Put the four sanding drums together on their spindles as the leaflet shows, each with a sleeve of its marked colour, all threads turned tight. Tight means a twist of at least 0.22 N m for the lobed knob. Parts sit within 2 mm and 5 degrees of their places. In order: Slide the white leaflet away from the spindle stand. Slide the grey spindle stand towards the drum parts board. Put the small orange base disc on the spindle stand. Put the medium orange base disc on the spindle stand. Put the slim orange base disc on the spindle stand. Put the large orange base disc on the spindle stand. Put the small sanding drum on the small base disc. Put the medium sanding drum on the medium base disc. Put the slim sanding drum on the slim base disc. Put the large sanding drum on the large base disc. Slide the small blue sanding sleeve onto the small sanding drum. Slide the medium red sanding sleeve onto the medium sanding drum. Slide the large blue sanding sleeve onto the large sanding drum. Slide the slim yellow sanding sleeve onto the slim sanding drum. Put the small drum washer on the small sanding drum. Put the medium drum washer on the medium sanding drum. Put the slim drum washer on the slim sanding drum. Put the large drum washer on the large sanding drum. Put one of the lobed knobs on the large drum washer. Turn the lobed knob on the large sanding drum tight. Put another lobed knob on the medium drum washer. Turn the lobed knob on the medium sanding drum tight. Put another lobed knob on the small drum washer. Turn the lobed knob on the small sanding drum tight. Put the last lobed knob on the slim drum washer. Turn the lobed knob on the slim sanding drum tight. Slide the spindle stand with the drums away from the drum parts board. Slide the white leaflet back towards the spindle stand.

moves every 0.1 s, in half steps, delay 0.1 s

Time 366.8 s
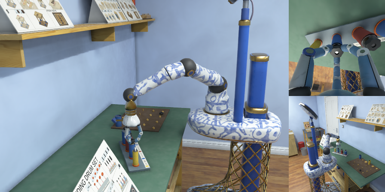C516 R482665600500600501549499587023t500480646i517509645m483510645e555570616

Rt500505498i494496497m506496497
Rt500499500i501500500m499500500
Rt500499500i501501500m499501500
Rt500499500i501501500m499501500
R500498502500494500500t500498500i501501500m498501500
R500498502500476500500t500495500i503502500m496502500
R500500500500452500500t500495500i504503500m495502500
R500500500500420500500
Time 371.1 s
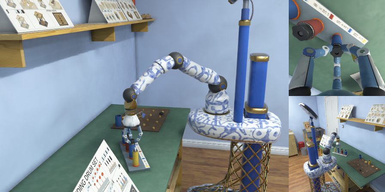C516 R482665600501600500531500405023t500481645i517509645m483510646e542565639

R500498500500614500500e517498469
R500498502500612500500
R500498502500612500500
R500498502500614500500
R500498500500614500500
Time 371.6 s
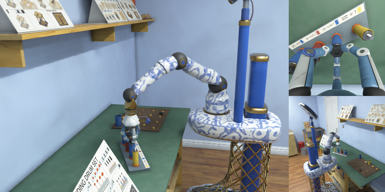C516 R482665600501600500433501426023t500481645i517509645m483510646e546564632

R502498500500614500500
R502498501500612500500
R500498502500612500500
R500498502500614500500
R502498501500610500500
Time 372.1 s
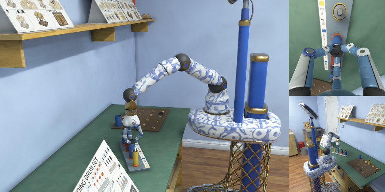C516 R482665600501600500405501531023t500481645i517509645m483510646e550565626

R502498501500590500500
R502498501500564500500
R502498500500534500500
R502498500500512500500
hold
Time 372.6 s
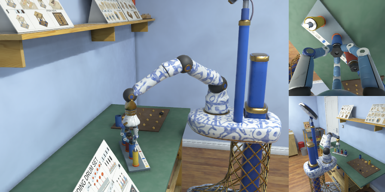C516 R482665600501600500448500585023t500481645i517509645m483510646e552567622

hold
R502498501500516500500
R502498501500532500500i470485479m529480478e507504488
R502498501500536500500
R502498500500536500500
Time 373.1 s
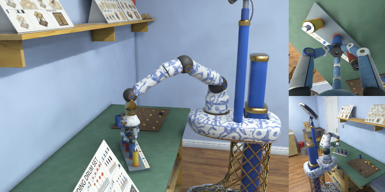C516 R482665600500600500459500591023t500481645i517509645m484510646e552567621

R502498500500538500500
R502498500500538500500
R502498500500538500500
R502498501500538500500
R502498501500538500500
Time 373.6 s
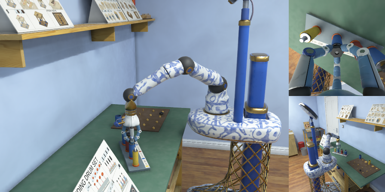C516 R482665600500600501492499600023t500481645i517509645m484510646e554568619

R502498500500540500500i469487479m528480478
R502498500500540500500
R502498500500538500500
R500498502500538500500
R500498502500538500500
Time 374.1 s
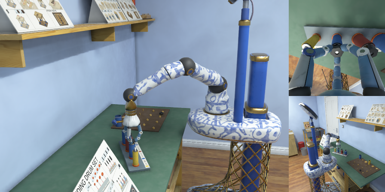C516 R482665600500600501526499596023t500481645i518508645m484511646e555569617

R500498502500538500500
R500498502500538500500i468489479m526477478
R500498500500530500500
R500498502500520500500
R500498502500514500500
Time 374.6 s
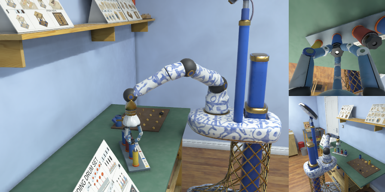C516 R482665599500600501555499584023t500481645i519507645m485512645e555570616

R500498502500514500500i466491479m525476479
R500500500500498500500
Rm524475479
hold
hold
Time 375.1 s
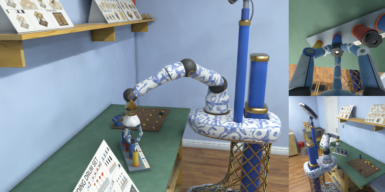C516 R482665599500600501557499582023t500481645i519508645m485512646e555570615

hold
Rt500518491i474490485m522483485
Rt500506497i490498496m507492496
Rt500499500i500501500m499500500
R500500502500500500500t500499500i500501500m499500500
Rt500499500i501501500m498500500
R500498500t500498500i501501500m498500500
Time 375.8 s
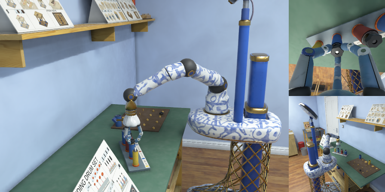C516 R482665599500600501557499582027t500479646i520508646m484513646e555570615

R500484500500502500500t500495500i504504500m493503500
R501468504t500493500i504505500m493502500
R506460515t500495500
R510458533500498500500i502503501m496500501
R514462558500490500500
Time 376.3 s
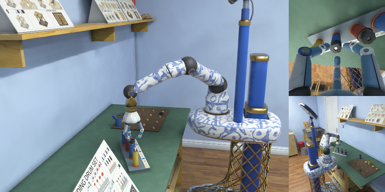C516 R482661600500600501558499582039t500472646i524512646m477515646e557567617

R520470582500484500500
R526480597500474498500t500500501
R527486604501464498500
R528492606502454500500
R528496606502446500500
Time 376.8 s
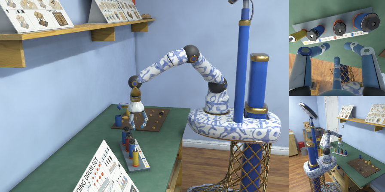C516 R488653622500600500541500591043t500471647i526514647m475514647e561553627

R528498608502440500500
R528502606501436498500
R528504606501434498500
R528504606502432500500
R528506608500432500500e500480558
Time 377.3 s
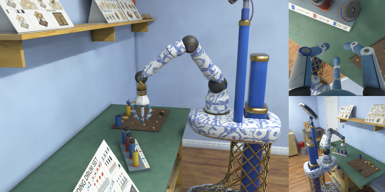C516 R496653651501600500487500599043t500471647i526514647m475514647e562542643

R528508606500434500500
R528508606502434500500
R528508606502432500500
R528510606502432500500
R528512606501434498500
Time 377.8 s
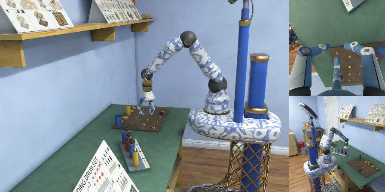C516 R503655679500600500431501573043t500471647i526515647m475514647e562538660

R526512607502434500500
R528514606500434500500
R527514604500434500500
R528514606502432500500
R528516606502432500500
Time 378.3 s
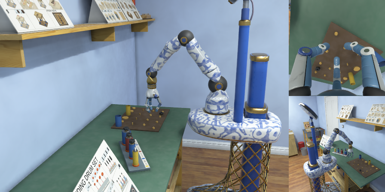C516 R511659707501600499402501520043t500471647i526515647m475514647e561538678

R527518604502434500500
R527518604500434500500
R527520604500436500500
R528520606500442502500
R527522604502448501500
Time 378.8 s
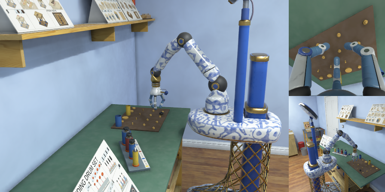C516 R519664735501600499408501460043t500471647i526515647m475514647e562543698

R527524603502458501500
R527528601502468500500
R524528589502478500500
R520528573502486501500
R515526552
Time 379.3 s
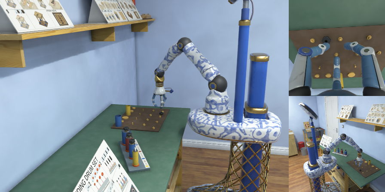C516 R526671762501600499428500430043t500471647i526515647m475514647e565553716

R508524533500498500500
R503514514
hold
R500500500502500501500
Re494498493
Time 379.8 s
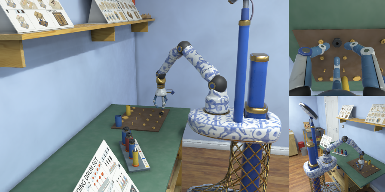C516 R528675770501600499431500428043t500471647i526515647m475514647e565558722

hold
hold
R500512498
R500528498
R500544498
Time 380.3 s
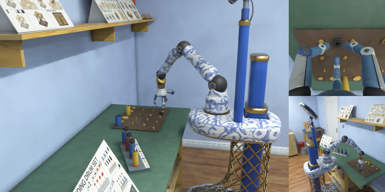C516 R528676770500600499431500428043t500471647i526515647m475514647e564558721

R500548498
R500542498500500500500
R500530498t500504500i497499500m503498500
R500516500t500506500i492496500m505497500
Rt500506500i495497500m505497500
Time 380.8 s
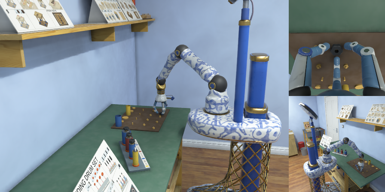C516 R528687769501600499431500428041t500472647i525514647m475514647e561565725

Rt500506500i495497500m505497500
Rt500501499i499499499m502499499
Rt500507497i491495496m509495496
Rt500513495i483490492m516491492
R500496500t500519491i476486486m523487486
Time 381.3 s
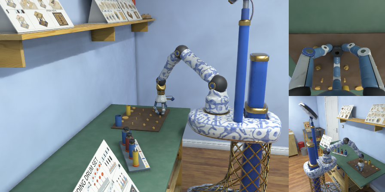C516 R528688769501600499431500428027t500479646i519511646m481510646e561565725

R500484500t500521490i475485484m525486484
R500470498t500519490i476486485m524487485
R498464490t500518491i478487487m522487487
R495466481500498500500t500517492m521488488
R492468457500496498500t500516492i479488488
